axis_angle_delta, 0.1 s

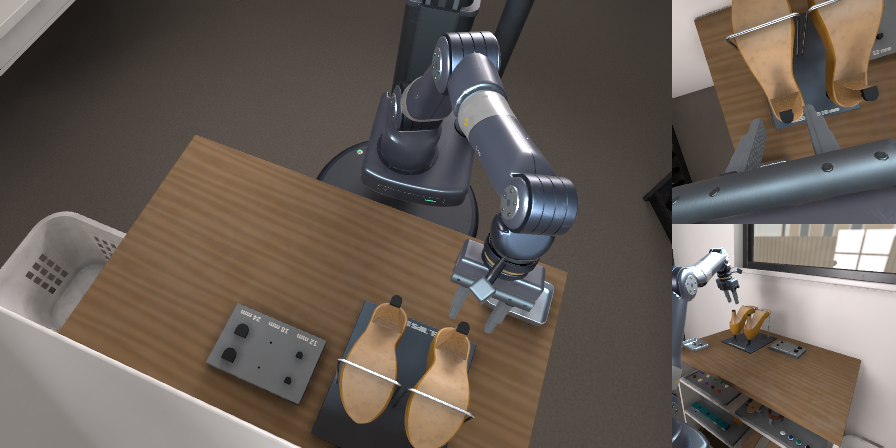R 617 148 252, 34 -7 -94, -15 -99 1, 44. Base. Camera 891 -4 978, -45 -10 -89, -25 97 2

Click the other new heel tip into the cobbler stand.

position: -0.6 0.1 4.0; rotation: 0.45 -0.87 -0.20 0.2; gripper: 8.0
base: 0.0 0.0 0.0
